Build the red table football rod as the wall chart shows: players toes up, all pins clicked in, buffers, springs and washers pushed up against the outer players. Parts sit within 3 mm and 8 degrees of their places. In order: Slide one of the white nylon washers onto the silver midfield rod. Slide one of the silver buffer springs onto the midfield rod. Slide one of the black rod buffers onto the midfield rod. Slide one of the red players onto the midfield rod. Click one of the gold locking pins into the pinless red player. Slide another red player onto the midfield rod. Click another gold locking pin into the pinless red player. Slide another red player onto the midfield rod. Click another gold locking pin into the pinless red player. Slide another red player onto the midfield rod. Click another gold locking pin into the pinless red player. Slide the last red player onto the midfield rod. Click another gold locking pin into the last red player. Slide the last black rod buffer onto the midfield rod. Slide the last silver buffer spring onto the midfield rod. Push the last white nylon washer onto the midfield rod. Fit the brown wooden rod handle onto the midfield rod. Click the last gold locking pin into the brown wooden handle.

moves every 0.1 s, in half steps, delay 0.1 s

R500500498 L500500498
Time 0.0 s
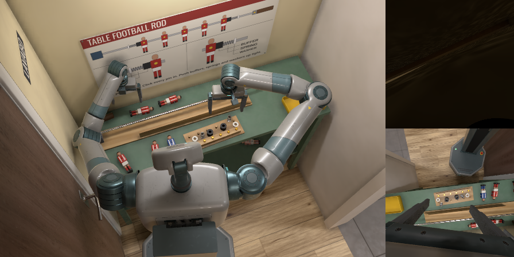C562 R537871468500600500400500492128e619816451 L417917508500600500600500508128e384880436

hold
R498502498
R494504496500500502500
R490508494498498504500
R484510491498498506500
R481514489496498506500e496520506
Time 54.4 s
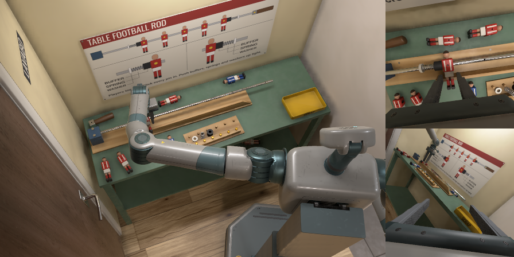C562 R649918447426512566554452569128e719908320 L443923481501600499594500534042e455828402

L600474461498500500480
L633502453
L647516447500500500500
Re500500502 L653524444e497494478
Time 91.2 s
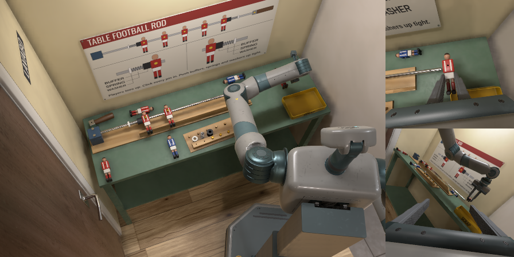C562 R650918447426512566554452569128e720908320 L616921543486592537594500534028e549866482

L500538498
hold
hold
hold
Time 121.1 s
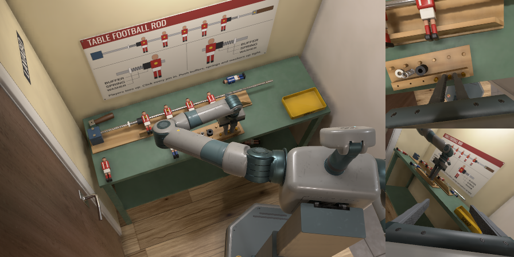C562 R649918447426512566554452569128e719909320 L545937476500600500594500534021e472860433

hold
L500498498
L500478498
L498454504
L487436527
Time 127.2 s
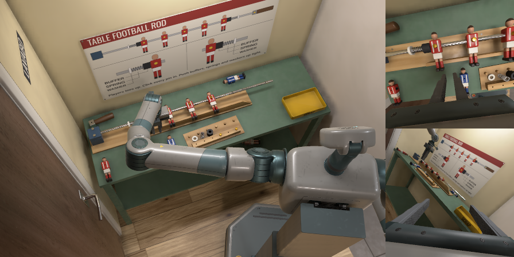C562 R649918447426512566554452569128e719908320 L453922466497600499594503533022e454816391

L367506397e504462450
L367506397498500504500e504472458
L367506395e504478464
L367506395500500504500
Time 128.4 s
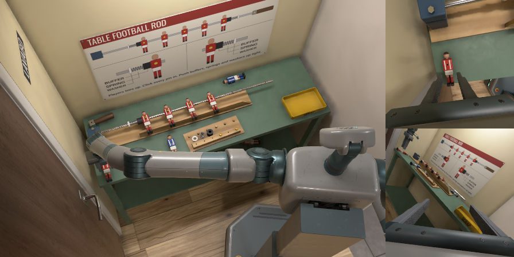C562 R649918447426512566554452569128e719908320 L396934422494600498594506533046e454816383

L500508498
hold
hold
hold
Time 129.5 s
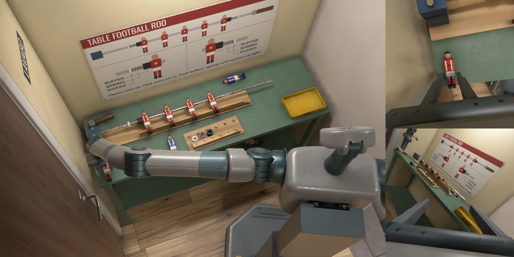C562 R649918447426512566554452569128e719908320 L395936422493600498594507533046e454817384

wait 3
L504510500
L504522500
L504532500
L502534500
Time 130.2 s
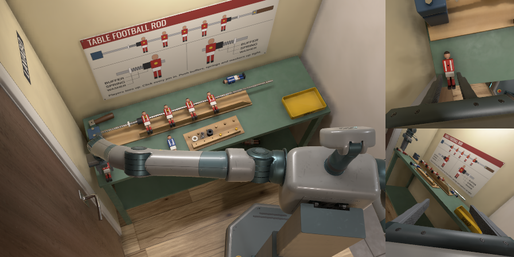C562 R649918447426512566554452569128e719908320 L396938422493600498594507533046e454818384

L500534498
L500532498
L500522500
L502512498500500500460
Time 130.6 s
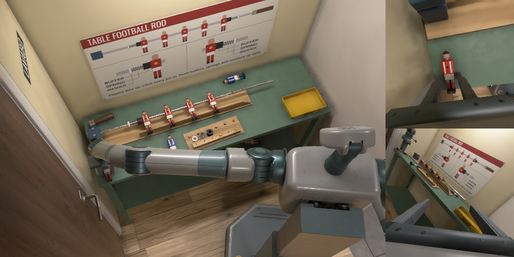C562 R649918447426512566554452569128e719908320 L395944422493600498594507533046e454822388

L502504500500500500460
L502500500500500500469
hold
L502496500
L502474500
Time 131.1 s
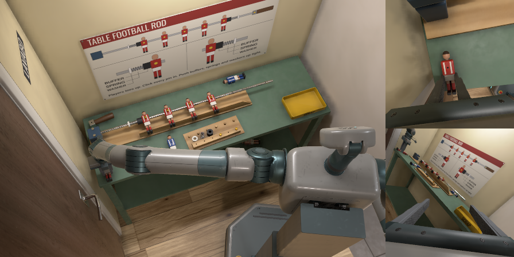C562 R649918447426512566554452569128e719908320 L396944422494600498594507533028e454822388

L502442500
L508398502
L516364505
L531346514
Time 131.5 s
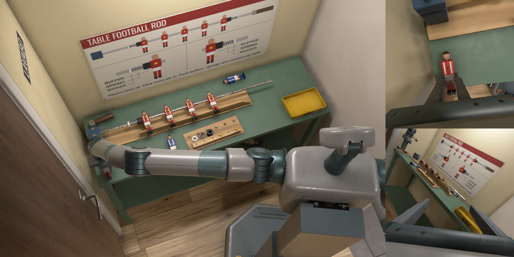C562 R649918447426512566554452569128e719908320 L396937423493600498594507533027e454818384

L549346524
L576364542
L603392557500500498500
L627430568
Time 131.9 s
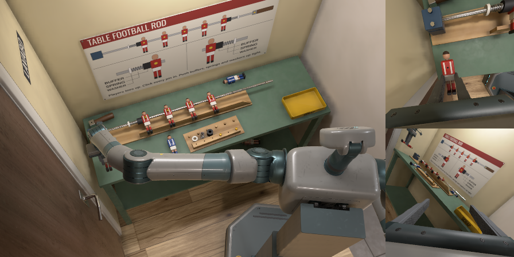C562 R649918447426512566554452569128e719908320 L404911427493600498594507533027e457800372

L640462575
L648484581500500496500e502488510
L652494582e497502520
L654500582
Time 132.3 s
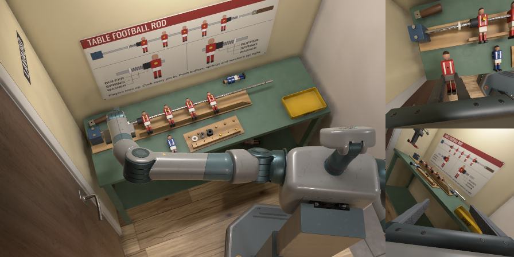C562 R649918447426512566554452569128e719908320 L423905437493600498594507533027e458796372

L654500582
L652500582
L652500582502500496500
L652500582
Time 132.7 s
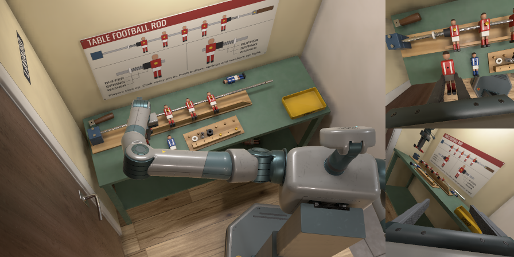C562 R649918447426512566554452569128e719908320 L447905451494600497594506533027e457799378

L652500582
L652498582
L652498582500500498500
L650500582
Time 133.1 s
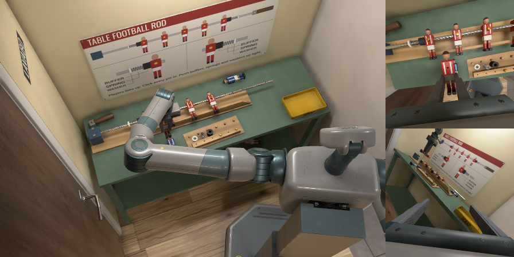C562 R649918447426512566554452569128e719908320 L471905464495600498594505533027e455809388

L650500582
L650500582502500498500
L652498582e540626630
L652498582502500498500
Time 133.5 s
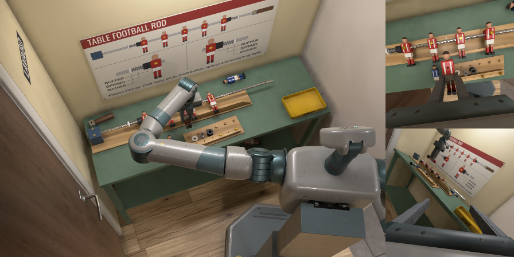C562 R649918447426512566554452569128e719908320 L495905477496600498594504533027e456830406

L652498582
L652498582500500498500
L652498582
L652498582500500498500e595546639
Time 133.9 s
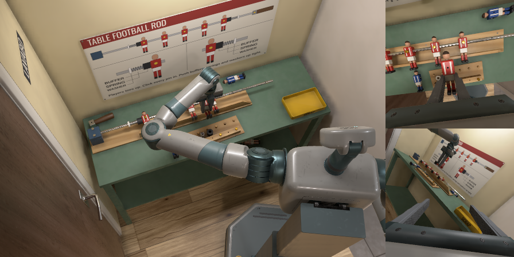C562 R649918447426512566554452569128e719908320 L519905490497600498594503533027e466848428

L652498580e595512635
L652498580502500498500e598490629
L652498580e602482621
L650498580e612490614
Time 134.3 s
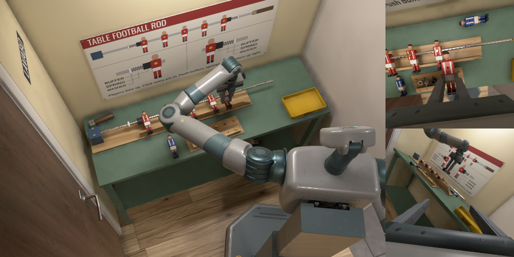C562 R649918447426512566554452569128e719908320 L543905504498600497594503534027e482853451

L650496580502500498500e623498606
L650498580e623486598
L650498582e628480590
L650498582502500498500e634480583
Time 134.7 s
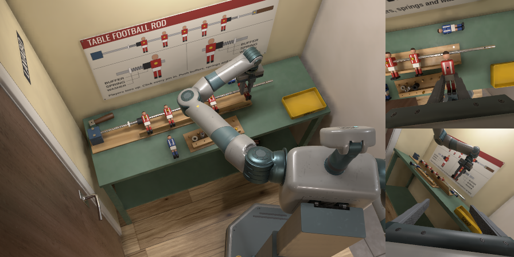C562 R649918447426512566554452569128e719908320 L567905517499600497594502534027e501852469

L650498582e643486573
L650502580504500496500e649488565
L648512577
L639536573
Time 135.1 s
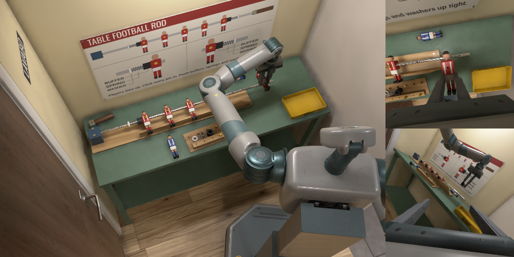C562 R650918447426512566554452569128e719908320 L591905530499600497594502534027e524849482

L623568566
L594598551
L562616533
L531612516
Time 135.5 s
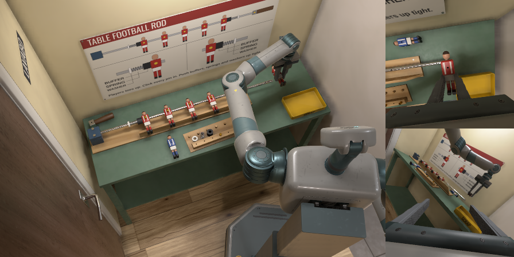C562 R650918447426512566554452569128e719908320 L612913541500600498594501534027e548851487

L512594507
L502562500
hold
hold
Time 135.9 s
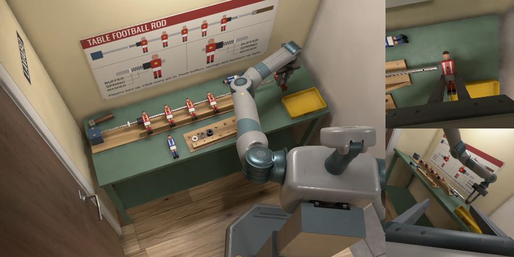C562 R650918447426512566554452569128e719908320 L616929544500600499594500534027e555858486

hold
hold
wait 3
L496500498
hold
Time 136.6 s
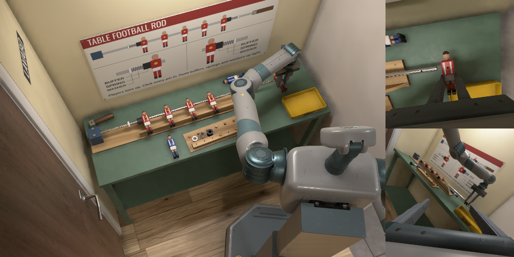C562 R650918447426512566554452569128e719908320 L616931544500600499594500534027e555859486

hold
L498498498
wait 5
L490498494500500502500
L482498491
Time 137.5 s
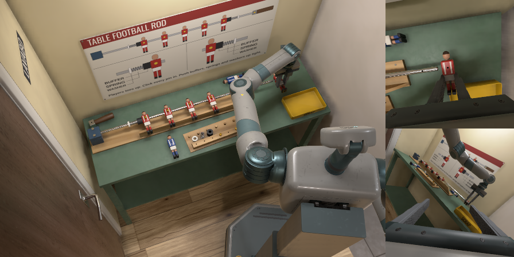C562 R650918447426512566554452569128e719908320 L616931543500600499594500534027e554859485

L475498489
L469498486498500502500
L449498481e446498493
L427498472e420500488
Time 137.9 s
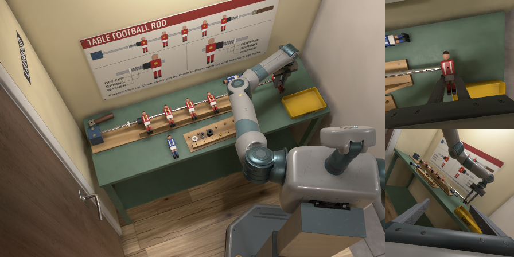C562 R650918447426512566554452569128e719908320 L613931542499600499594501534027e551860485

L396500461e385504476
L370500451e362506463
L353500445e350506450
L347498442e351500443
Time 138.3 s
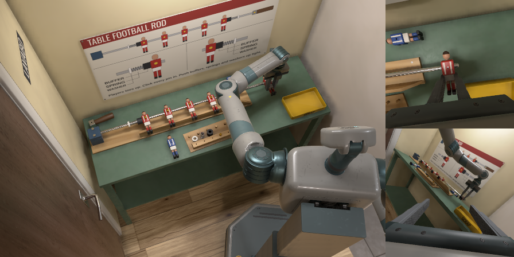C562 R650918447426512566554452569128e719908320 L598931537499600499594501534027e535860482

L345498442e355496437
L349500442e365492433
L364498449e381490434
L384498456e403488441
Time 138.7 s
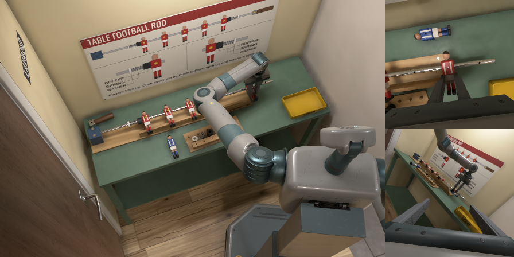C562 R650918447426512566554452569128e719908320 L574931528499600499594501534027e512860473

L412498466e428488454
L437498475
L457498482
L469500486
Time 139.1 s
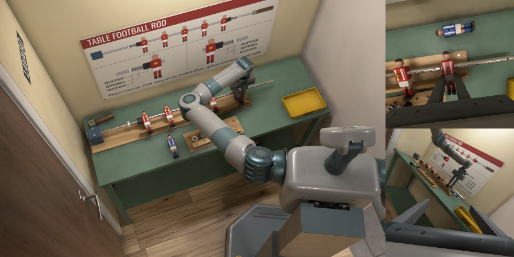C562 R649918447426512566554452569128e719908320 L557931522499600498594501534027e497858464

L480500491
hold
L496498496
hold
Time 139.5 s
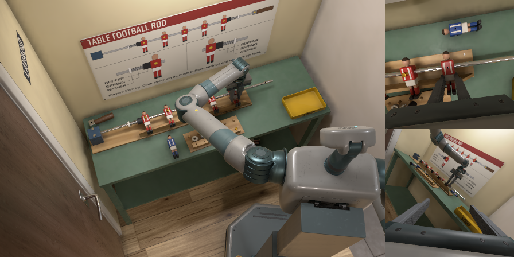C562 R649918447426512566554452569128e719908320 L554931521499600498594502534027e495858462

hold
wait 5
L502500498502500500515
hold
hold
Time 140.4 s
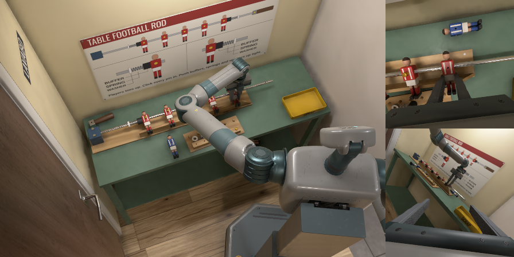C562 R649918447426512566554452569128e719908320 L554931521499600498594502534041e495858462

hold
L500484496
L498456496
L491426478
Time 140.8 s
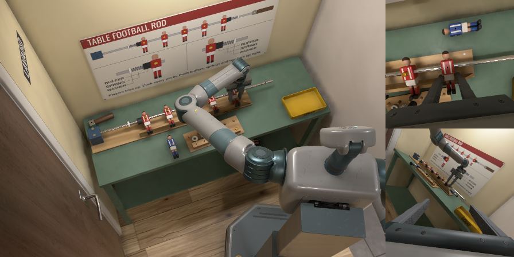C562 R649918447426512566554452569128e719908320 L554930521499600499594502534042e495858462

L481410447
L466416410
L454440380500498498500
L445466359500498498480e408468407
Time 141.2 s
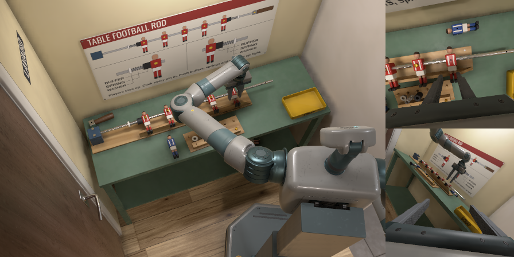C562 R650918447426512566554452569128e719908320 L552918515499600499594501534042e489852459

L442486347e407466395
L444504345
L444524347
L451550363
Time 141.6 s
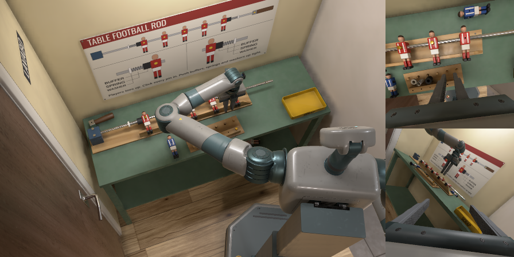C562 R649918447426512566554452569128e719908320 L543914492499600500594500534022e474847443

L459576390
L474590425500502498500
L486588457
L493568480500500500500
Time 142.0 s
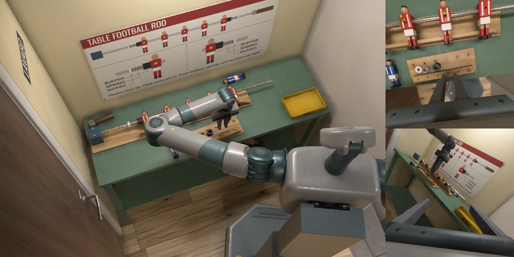C562 R649918447426512566554452569128e719908320 L536924474500600500594500534022e465846428

L498540492
hold
L500506498500500500500
hold
